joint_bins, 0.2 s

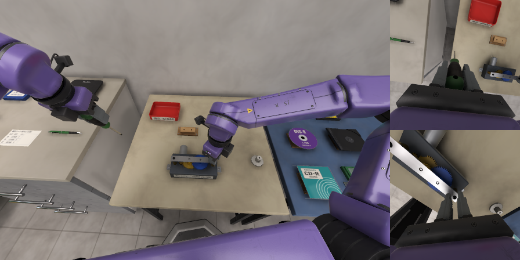R joints 128 42 59 131 85 83 12, 355 -116 98, 0 0 -100, 68 -74 0, 16. L joints 153 60 51 119 83 94 11, 460 235 254, 30 -7 -95, -20 -98 0, 35. Torso joints 666. Base. Head -8 52. Camera 125 -11 575, 61 -9 -79, -15 -99 0

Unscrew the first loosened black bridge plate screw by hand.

126 129 130 128 126 130 212 44 128 128 128 128 128 128 128 69 128 128 128 128 128 128
